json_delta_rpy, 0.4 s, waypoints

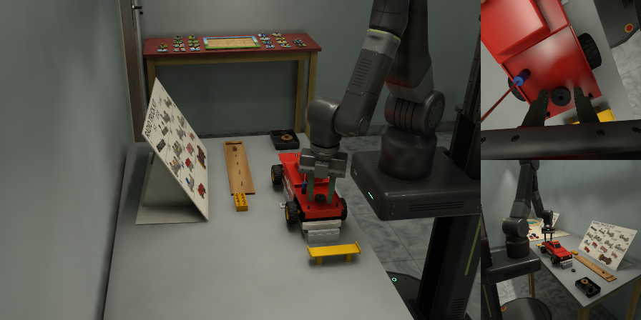R 336 128 104, 0 0 -100, -93 38 0, 37. Base. Camera 673 1165 776, -11 -88 -47, -99 13 0

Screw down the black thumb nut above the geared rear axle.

{"arm": {"position": {"x": -0.8, "y": -0.7, "z": -0.1}, "rotation": {"roll": 0.0, "pitch": 0.1, "yaw": 36.0}, "grip": 0.31}, "base": {"forward": 0.0, "left": -0.1, "turn_left": 0.0}}
